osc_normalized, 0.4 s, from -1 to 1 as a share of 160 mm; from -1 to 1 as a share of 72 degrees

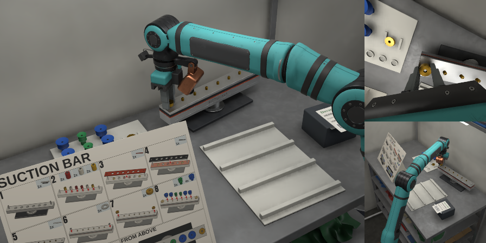R 875 205 106, 0 0 -100, 42 -91 0, 27. Base. Camera -31 877 849, 63 -50 -59, -65 -76 -4

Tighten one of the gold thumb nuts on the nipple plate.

[-0.002, 0.002, -0.001, 0.000, 0.001, 0.013, 0.31, 0.000, 0.000, 0.000]
